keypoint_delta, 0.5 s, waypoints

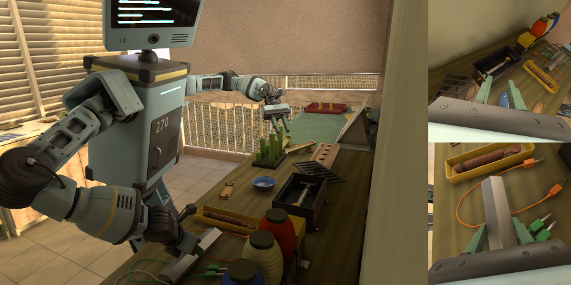R -100 572 699, 32 81 49, 84 0 -55, 54. L 265 341 1128, 14 64 -75, -99 1 -17, 32. Base. Camera 609, -2 32 95, 100 6 0

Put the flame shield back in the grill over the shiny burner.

R534427534507499494491499506 L500500500 B500500500
